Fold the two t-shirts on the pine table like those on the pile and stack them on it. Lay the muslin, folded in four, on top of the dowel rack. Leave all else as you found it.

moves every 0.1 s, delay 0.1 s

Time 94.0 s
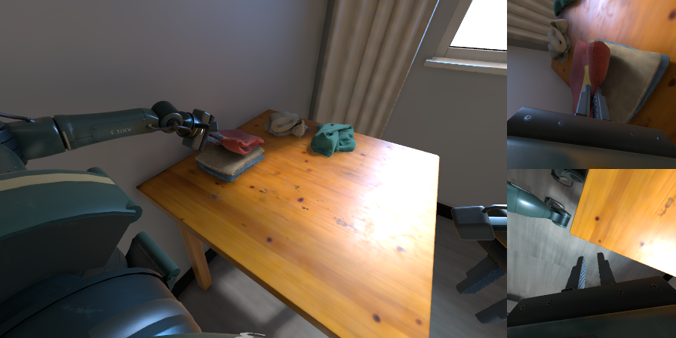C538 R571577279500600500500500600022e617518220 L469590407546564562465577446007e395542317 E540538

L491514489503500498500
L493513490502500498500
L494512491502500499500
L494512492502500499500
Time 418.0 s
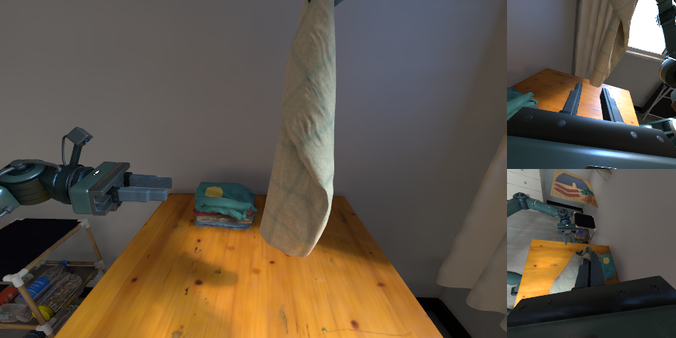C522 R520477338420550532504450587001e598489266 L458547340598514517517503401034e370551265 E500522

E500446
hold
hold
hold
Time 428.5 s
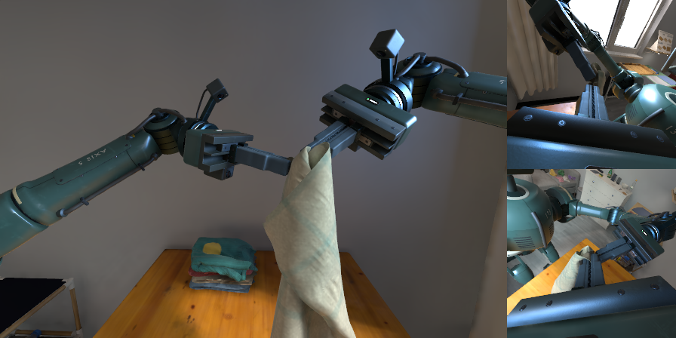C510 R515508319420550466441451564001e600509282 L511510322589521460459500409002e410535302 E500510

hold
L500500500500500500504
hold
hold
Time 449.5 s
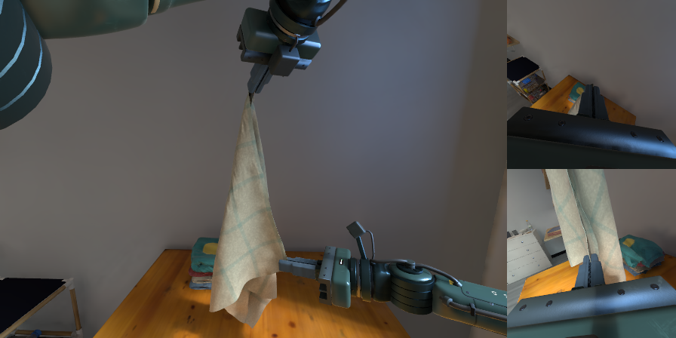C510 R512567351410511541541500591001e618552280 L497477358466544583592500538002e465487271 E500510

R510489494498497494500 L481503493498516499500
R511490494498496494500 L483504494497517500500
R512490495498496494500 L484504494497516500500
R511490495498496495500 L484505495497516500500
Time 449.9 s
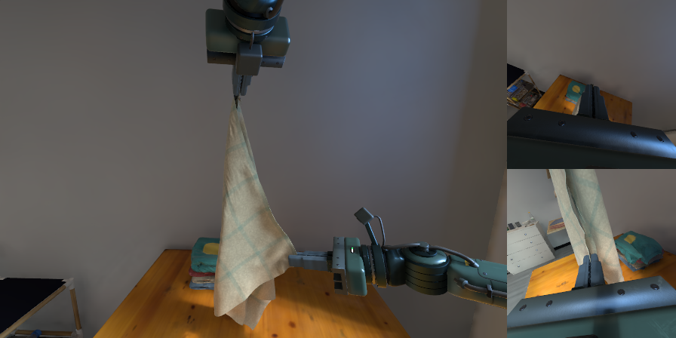C510 R517562349409519536537500593001e620543277 L490479356486547587599501515002e444481267 E500510

R510489495498496495500 L483504494498516499500
R511489495498497495500 L483504494498516499500
R511489495498497494500 L484504495497516500500
R511490495498496494500 L484505495497516500500e465511499
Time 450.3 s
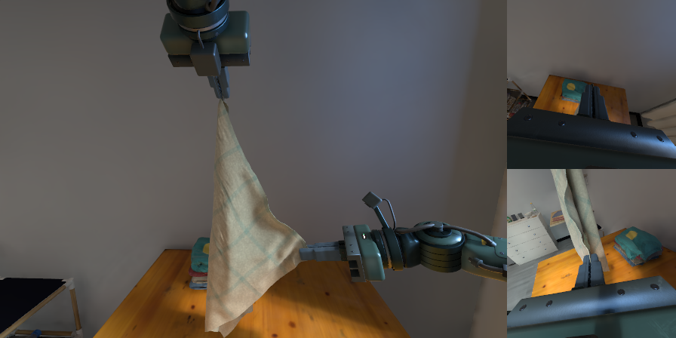C510 R523557346409528530532500595001e621534273 L482481353509551586599501489002e421484266 E500510

R510490494499496494500 L484505494497516500500
R509488494499497494500 L484505493497516500500
R509487494501498493500 L486507493497516501500
R508487493503499491500 L486509493496516503500
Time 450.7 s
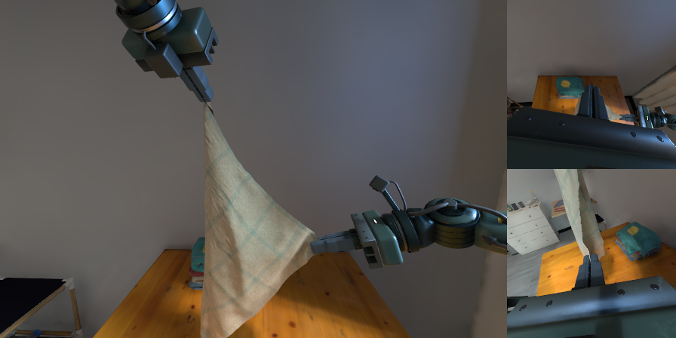C510 R527552344410536526527499596001e621530271 L476483351527554580595500468002e410488266 E500510

R508487492504500490500 L487508491496516503500
R507486492505500490500 L487508490496515503500
R507486492505499490500 L487509490496515503500
R507486492504499490500 L487510491496516503500
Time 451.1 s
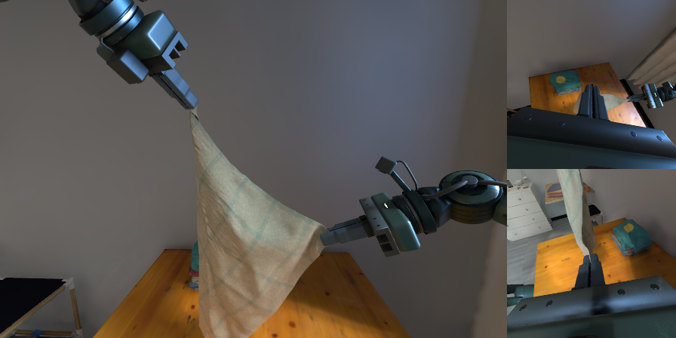C510 R530546341416547528526488596001e622524266 L470487347542559569585502447002e400495268 E500510

R507486492504500490500 L487509491496516503500
R507486492505500490500 L487509491496515503500
R508486492505499490500 L488509490496515503500
R507486492504499490500e499494495 L488510491496515503500
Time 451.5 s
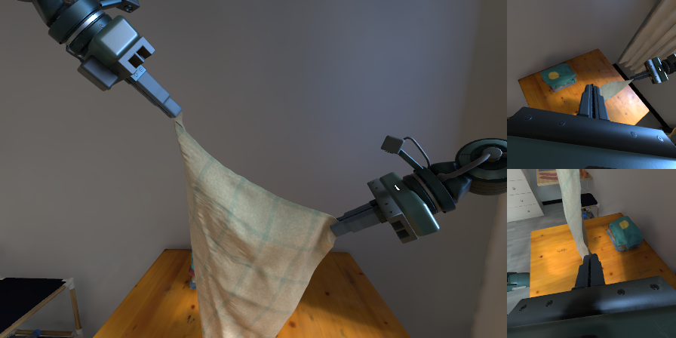C510 R533540338424557532523478595001e621519262 L465491343553565554570501429002e395501270 E500510

R506486493504500490500e499497498 L488510491497515503500
R506486493504501490500e498494497 L490511491498514505500
R505485492503501490500 L491513491501512508500
R503485492502501490500 L492514491505510511500
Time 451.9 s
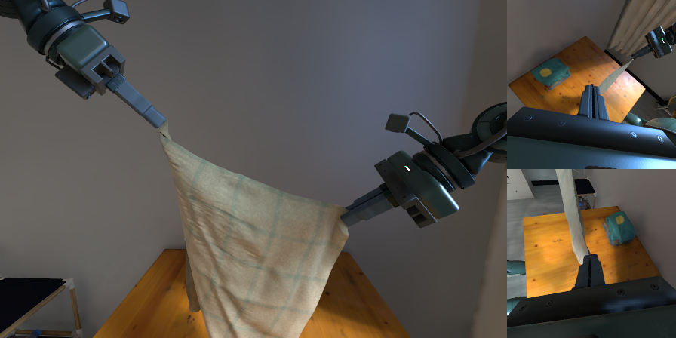C510 R536534334433565535519469593001e621517260 L460496339559570540554503416002e392505272 E500510

R502486492502502490500e495491500 L493515490507509512500
R501486492502502491500e495492501 L494515491507509512500
R502486493502502491500e494491501 L495515491507508512500
R501485493502502490500e493490501 L495515491507508512500
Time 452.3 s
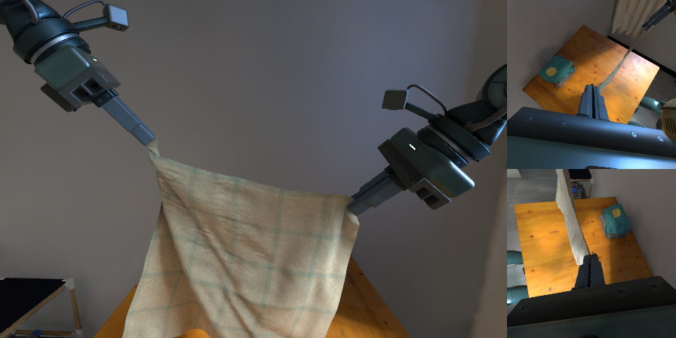C510 R537528331444573539517464592001e618512259 L457502335551576539540520410002e389507271 E500510

R501485492502502490500e492489501 L494515491507509512500
R501486492502502490500e492490501 L495516491506509512500
R502486493502502490500e492491502 L495516491506508511500
R502486493502502490500e491489501 L495515491507508511500
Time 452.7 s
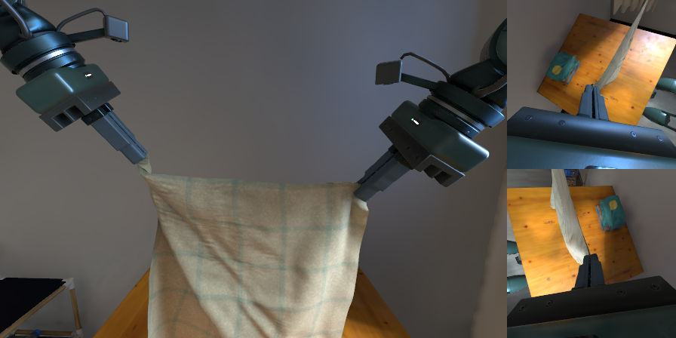C510 R538521328457579543514459590001e615507260 L455509331542581541523534409002e387508268 E500510

R501485492503502491500e491489502 L494515491507509512500
R501486493503502491500e492492503 L494514491506508512500
R501492496e495495503 L497509495504505507500
R501498499500501498500e498498502
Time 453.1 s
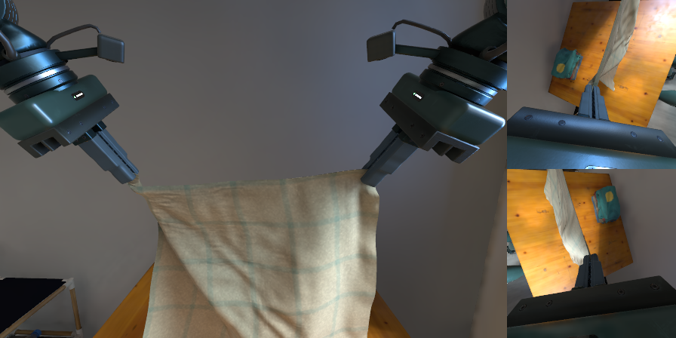C510 R538515325469583547510454588001e611503261 L453515327534583544506545411002e384511266 E500510

hold
hold
hold
hold
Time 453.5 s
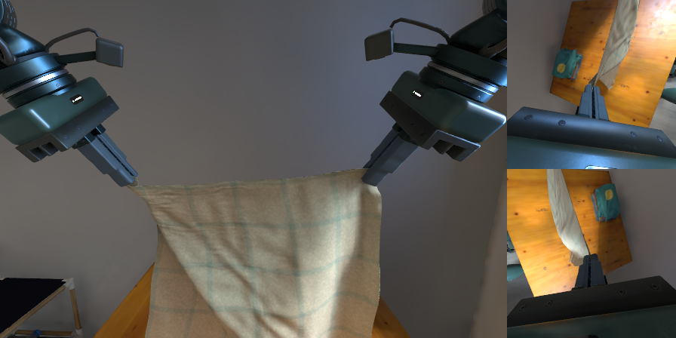C510 R538515325470583547511454588001e611503261 L453516327534583545505546411002e383511266 E500510

hold
hold
hold
hold
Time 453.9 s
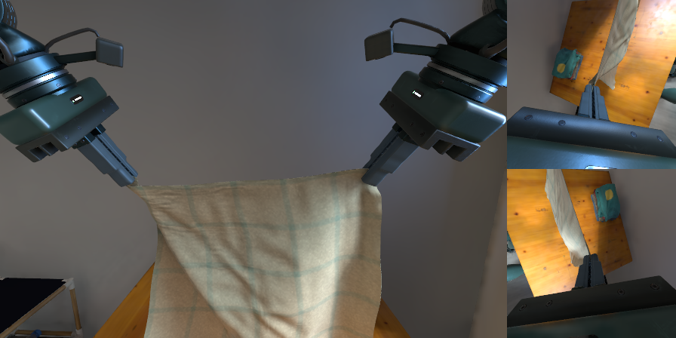C510 R538515325470583547511454588001e611503261 L453516327534583545505546411002e383511266 E500510

hold
hold
hold
hold
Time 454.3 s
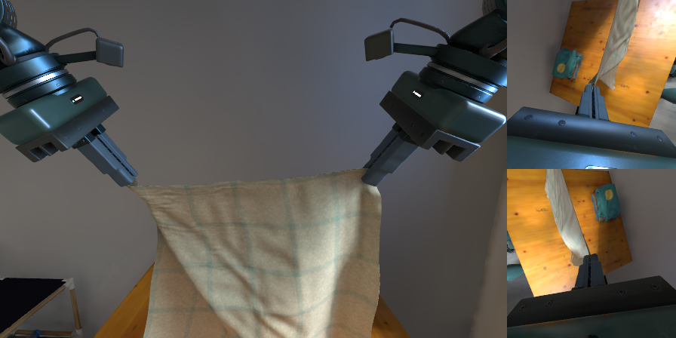C510 R538515325470583547511454588001e611503261 L453516327534583545505546411002e383511266 E500510

hold
hold
hold
hold
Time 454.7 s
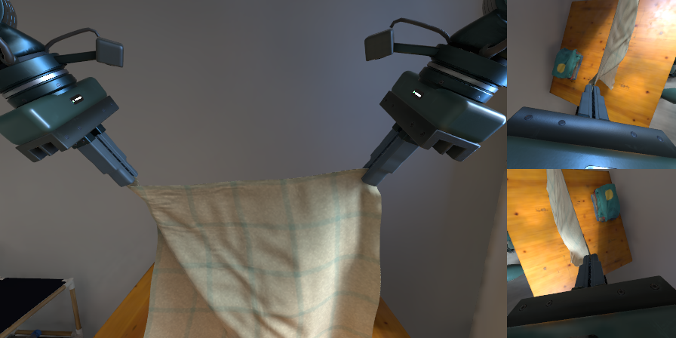C510 R538515325470583547511454588001e611503261 L453516327534583545505546411002e383511266 E500510

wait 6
R498491504500499501500 L503510501499501495500
R495482508501499502500 L507519502498502489500
R493480510 L508524504497503486500e486520496
R494480510501500502500 L509523503498503487500
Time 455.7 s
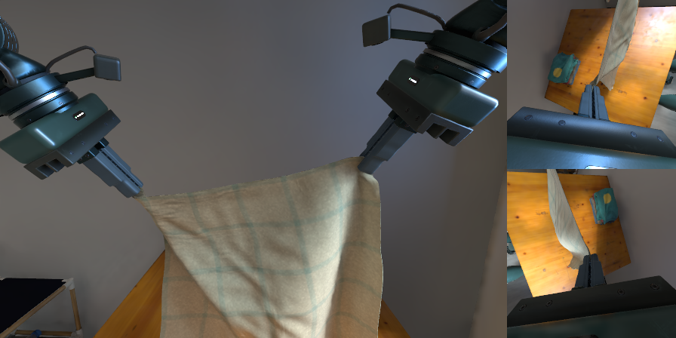C510 R537511327468582547511454588001e609502262 L455521328543580542508543410002e381515266 E500510

R495480509502500502500 L509522503498503487500
R495480509502500502500 L509522503498502487500
R494480510502500502500 L509522503498502487500
R494481510501499502500 L510521503498503487500
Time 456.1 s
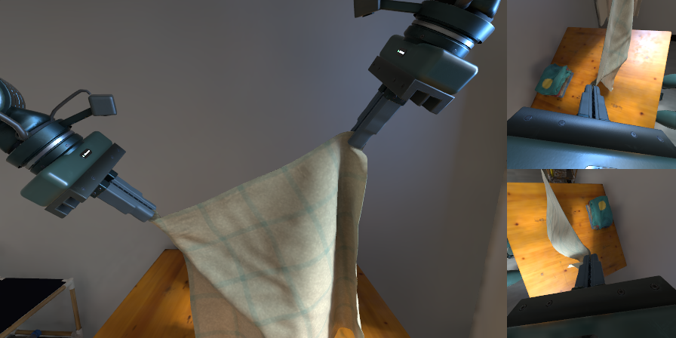C510 R535502331466580549512453587001e604498265 L459531330559571538513539409002e376524264 E500510

R494482509501499502500 L512520503497503487500
R493483508 L515519502496502488500
R493484507502500501500e487492502 L518517502495502489500
R493486507502499502500e489493501 L520514502494502490500
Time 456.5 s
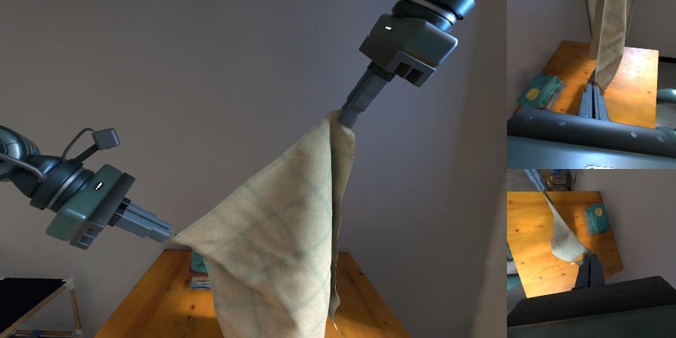C510 R532494335464579549512452587001e599495268 L465539331573560533516532407002e373531264 E500510

R494487506 L522513502494503491500
R494487506501499501500 L522512501494503491500
R493487506501499501500 L522512501494502491500
R493487506501499502500 L522512501494502491500
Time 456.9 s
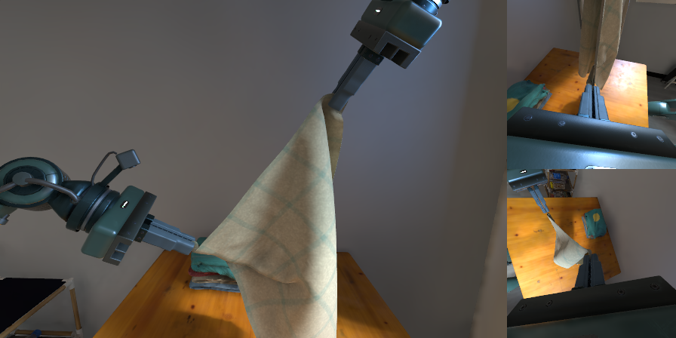C510 R529488338461577550512451586001e594492269 L474545332582551525517521404002e374534268 E500510

R493488506501499502500 L522512501494502491500e506505512
R493488506 L521512502494502491500
R493488506501499501500 L521512502494502491500
R493488506 L521512502494502491500
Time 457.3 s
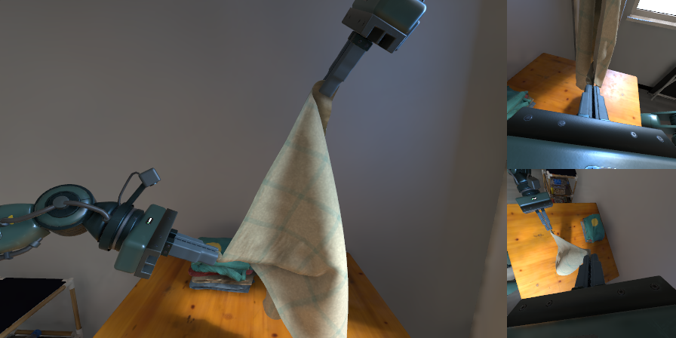C510 R526483340459576550512450586001e588490271 L483550333589542519516510402002e377537274 E500510

R494487506501499502500 L521512502494501491500
R494487505 L520511501494501492500
R496492503501500501500 L512507500497501495500
hold
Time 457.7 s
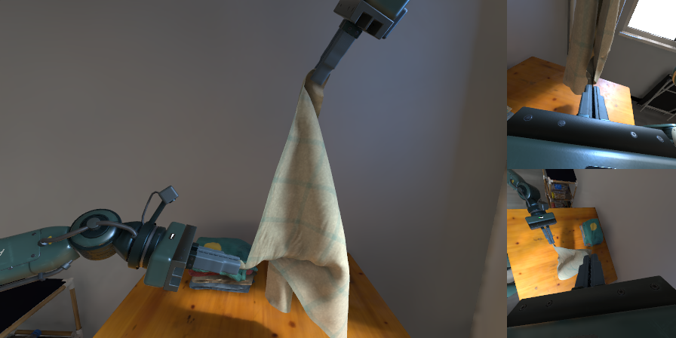C510 R523478342457575550512449585001e582489273 L492555333594531514514500401002e380543280 E500510

hold
L499501500
L499502500500500500528
hold
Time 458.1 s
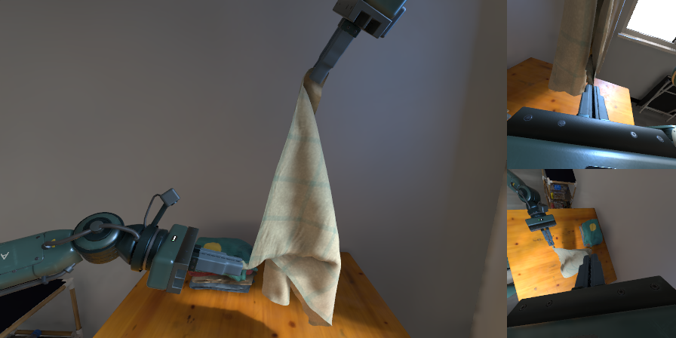C510 R523478343457575551512449585001e582489273 L492555334594530514514500401002e380544281 E500510

L500500500
L500499500500500501500
hold
hold
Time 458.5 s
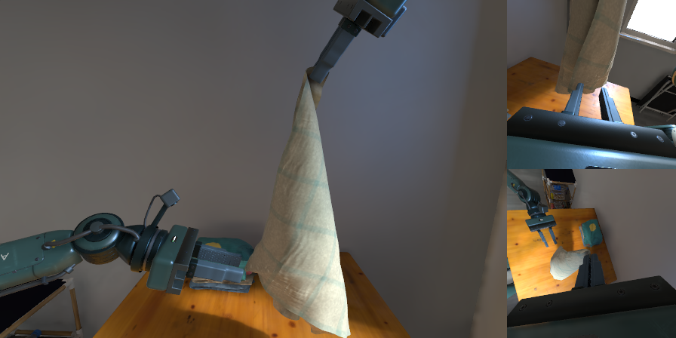C510 R523478343457575551512449585001e582489273 L492555333594531514514500401030e380544281 E500510

hold
hold
L496503500500500498500
L491507500500499497500
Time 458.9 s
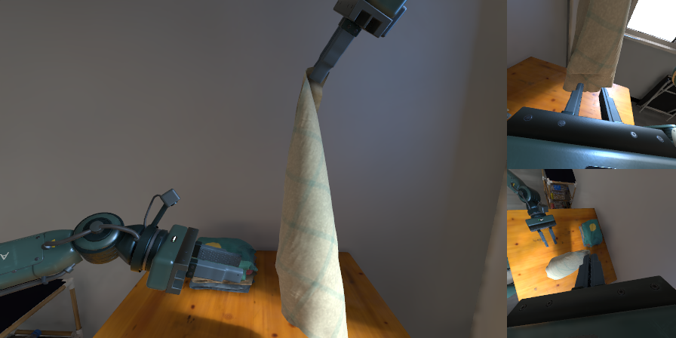C510 R523478343457575551512449585001e582489273 L492555333594531514514500401030e380544281 E500510

L488509500501499497500
L489508500501499496500
L490508500500499496500
L489508500500499497500
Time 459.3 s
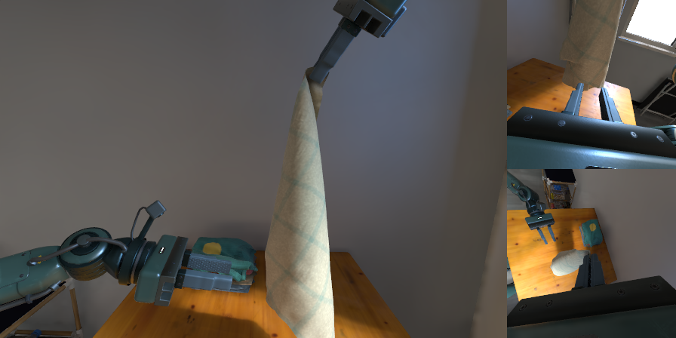C510 R523478343457575551512449585001e582489273 L487559333595525515516500401030e378549277 E500510

L489509500501499497500
L490508500501499497500
L494505500
L498501500500500499500
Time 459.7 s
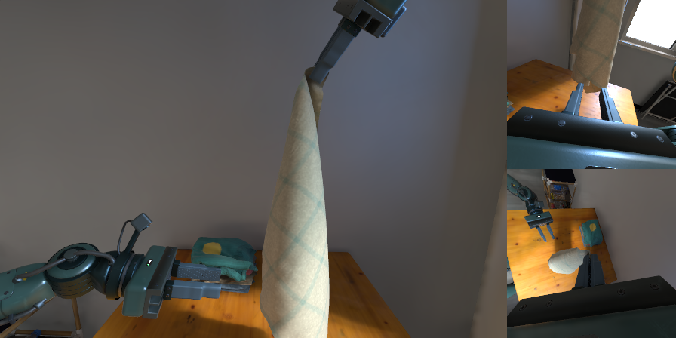C510 R523478343457575551512449585001e582489273 L483563333596521517518500402030e375553273 E500510

L500500500
hold
hold
hold
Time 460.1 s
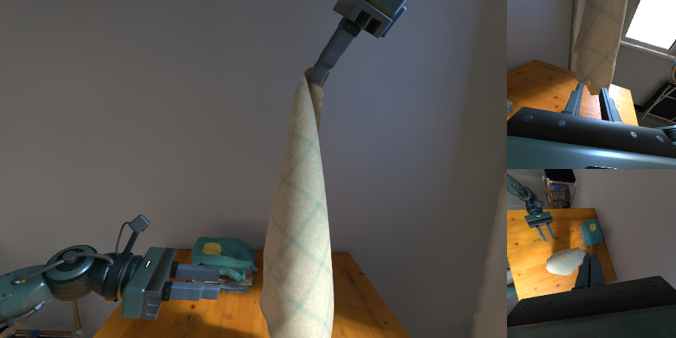C510 R523478343457575551512449585001e582489273 L483563333596521517517500402030e375554273 E500510

hold
hold
hold
hold
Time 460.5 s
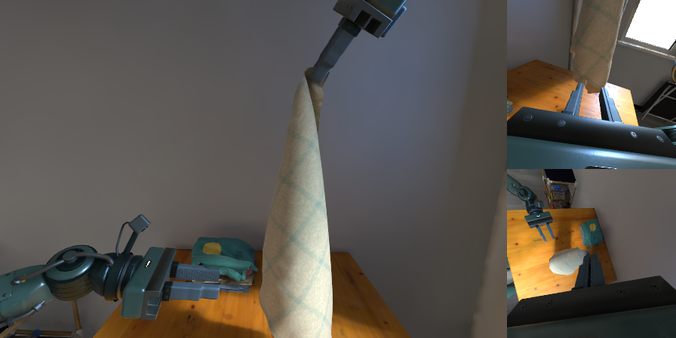C510 R523478343457575551512449585001e582489273 L483563333596521517517500402030e375554273 E500510

hold
hold
hold
hold
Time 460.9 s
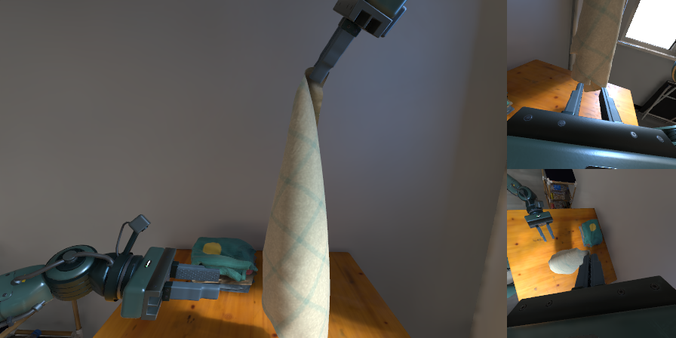C510 R523478343457575551512449585001e582489273 L483563333596521517517500402030e375554273 E500510

hold
hold
hold
hold
